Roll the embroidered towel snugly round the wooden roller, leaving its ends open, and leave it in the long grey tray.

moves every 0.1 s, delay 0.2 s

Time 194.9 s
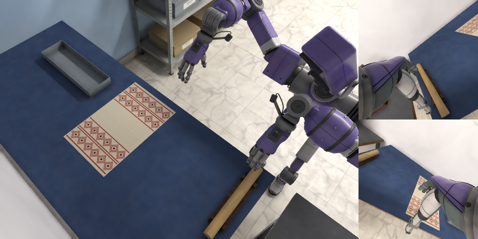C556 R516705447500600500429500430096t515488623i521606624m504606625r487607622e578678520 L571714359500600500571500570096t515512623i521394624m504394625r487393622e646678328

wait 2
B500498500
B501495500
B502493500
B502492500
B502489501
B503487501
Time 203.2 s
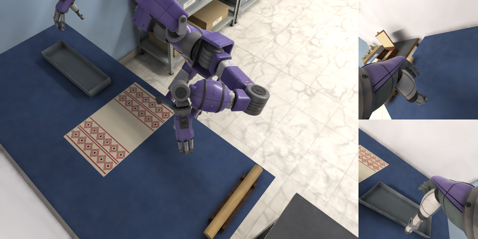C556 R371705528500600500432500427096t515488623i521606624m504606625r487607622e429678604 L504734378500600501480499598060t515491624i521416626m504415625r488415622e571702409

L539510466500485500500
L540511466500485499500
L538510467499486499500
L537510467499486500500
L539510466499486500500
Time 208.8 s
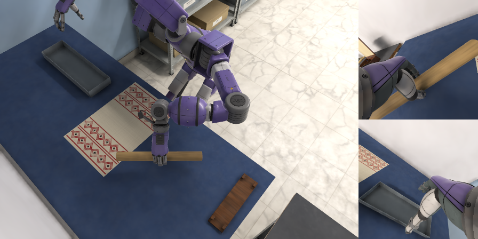C556 R371705528500600500432500427096t515488623i521606624m504606625r487607622e429678604 L473758380500600500507500600034t515480624i520430625m504430625r487430622e551705402

L454500526501515500500e466499497
L453498526501515501500e465498499
L455500526500515500500e465497501
L455499525500515501500e465498503
L455499525500515501500e464500505
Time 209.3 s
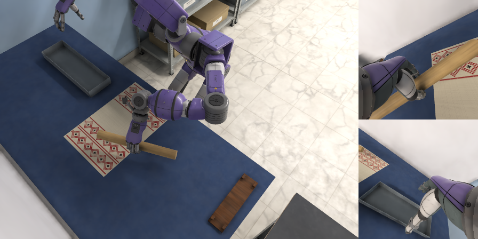C556 R371705528500600500432500427096t515488623i521606624m504606625r487607622e429678604 L447758394500600500536500593034t515480624i520430625m504430625r487430622e530704401

L454499526500515500500e463500507
L455499526500515500500e464499509
L457502525500514501500e466503510
L462504522500512501500e471504510
L472507516500509500500e476506509
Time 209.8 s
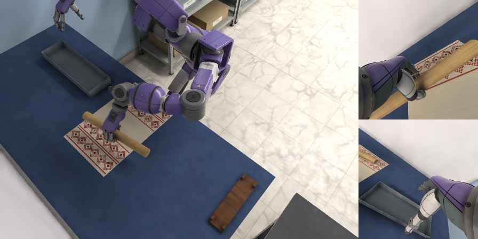C556 R370705528500600500432500427096t515488623i521606624m504606625r487607622e429678604 L422758408500600500561500579034t515480624i520430625m504430625r487430622e510704405

L482509510500506500500e485505506
L491508505500503501500t499475493r501504499
L497505501
L500502500
hold
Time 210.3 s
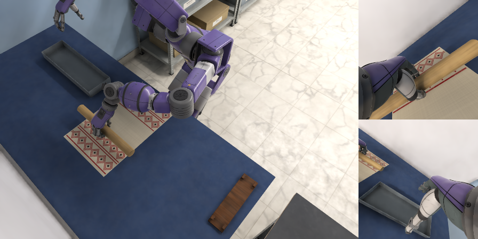C556 R370705528500600500432500427096t515488623i521606624m504606625r487607622e429678604 L413763414500600500569500573034t515480624i520430625m504430625r487430622e502706408

hold
L500502500
L500505500
L499509499
L499512499t499481496i500511498m501505499r500503499
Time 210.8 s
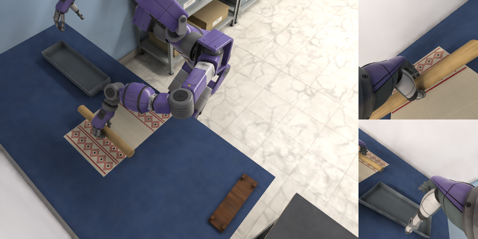C556 R371705528500600500432500427096t515488623i521606624m504606625r487607622e429678604 L413764413500600500568500573034t515480624i520430625m504430625r488430622e502707408

L500512500t500494499i500504500m500502500r500501500
L500510500t500501500i500499500m500499500r500499500
L500505500t500501500r500499500
L500502500t500501500i500498500m500498500r500498500
Lt500501500i500498500m500497500r500497500
